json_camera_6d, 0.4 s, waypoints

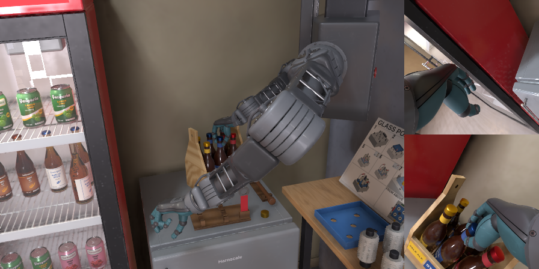R 75 29 1528, -13 85 52, -76 -42 50, 17, tips 14 27 124, 23 59 125, 5 59 126, -10 43 55. L -100 275 1022, -25 90 35, 89 36 -27, 33, tips 15 -23 125, 24 -71 125, 6 -71 126, -10 -40 66. Base. Camera 843, -6 -92 -39
{"right": {"position": [0.075, 0.029, 1.528], "rotation": [-0.642, 0.328, -0.693, -0.756, -0.420, 0.502], "gripper": 0.017, "thumb": [0.014, 0.027, 0.124], "index": [0.023, 0.059, 0.125], "middle": [0.005, 0.059, 0.126], "ring": [-0.010, 0.043, 0.055]}, "left": {"position": [-0.100, 0.275, 1.022], "rotation": [0.371, -0.244, 0.896, 0.893, 0.357, -0.272], "gripper": 0.033, "thumb": [0.015, -0.023, 0.125], "index": [0.024, -0.071, 0.125], "middle": [0.006, -0.071, 0.126], "ring": [-0.010, -0.040, 0.066]}, "base": [0.000, 0.000, 0.000]}

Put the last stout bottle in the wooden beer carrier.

{"right": {"position": [0.077, 0.032, 1.530], "rotation": [-0.642, 0.328, -0.693, -0.756, -0.421, 0.502], "gripper": 0.003, "thumb": [0.014, 0.029, 0.124], "index": [0.023, 0.058, 0.125], "middle": [0.005, 0.059, 0.125], "ring": [-0.010, 0.043, 0.056]}, "left": {"position": [-0.101, 0.274, 1.023], "rotation": [0.371, -0.244, 0.896, 0.893, 0.357, -0.272], "gripper": 0.033, "thumb": [0.014, -0.022, 0.125], "index": [0.024, -0.071, 0.125], "middle": [0.006, -0.071, 0.126], "ring": [-0.010, -0.040, 0.065]}, "base": [0.000, 0.000, 0.000]}
